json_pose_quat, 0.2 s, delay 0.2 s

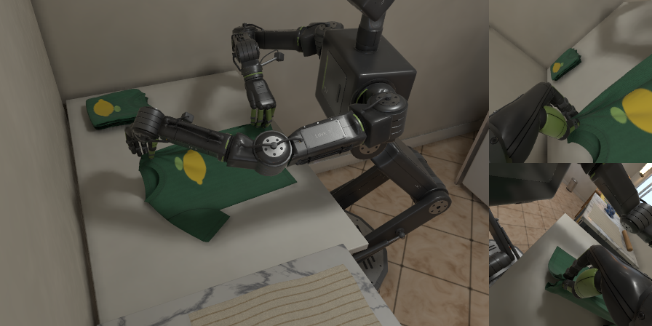R 293 -23 127, -1 5 -100, -25 97 5, 0, tips 15 35 125, 21 49 125, 9 51 127, -13 47 122, -27 49 109. L 648 68 128, 5 -9 -99, -25 96 -10, 0, tips 16 -32 124, 21 -48 125, 5 -47 125, -12 -47 122, -27 -48 109. Base. Camera 557 1024 899, -14 -74 -66, -99 17 2
{"right": {"position": [0.293, -0.023, 0.127], "rotation": [0.002, 0.125, -0.992, -0.026], "gripper": 0.000, "thumb": [0.015, 0.035, 0.125], "index": [0.021, 0.049, 0.125], "middle": [0.009, 0.051, 0.127], "ring": [-0.013, 0.047, 0.122], "little": [-0.027, 0.049, 0.109]}, "left": {"position": [0.648, 0.068, 0.128], "rotation": [0.020, -0.127, 0.990, -0.049], "gripper": 0.000, "thumb": [0.016, -0.032, 0.124], "index": [0.021, -0.048, 0.125], "middle": [0.005, -0.047, 0.125], "ring": [-0.012, -0.047, 0.122], "little": [-0.027, -0.048, 0.109]}, "base": [0.000, 0.000, 0.000]}

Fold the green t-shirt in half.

{"right": {"position": [0.296, -0.033, 0.164], "rotation": [0.005, 0.113, -0.992, -0.053], "thumb": [0.020, 0.075, 0.105], "index": [0.019, 0.029, 0.115], "middle": [0.005, 0.037, 0.120], "ring": [-0.012, 0.047, 0.122]}, "left": {"position": [0.653, 0.050, 0.165], "rotation": [0.036, -0.119, 0.987, -0.097], "thumb": [0.020, -0.067, 0.108], "index": [0.018, -0.028, 0.115], "middle": [0.005, -0.038, 0.120], "little": [-0.028, -0.049, 0.109]}}
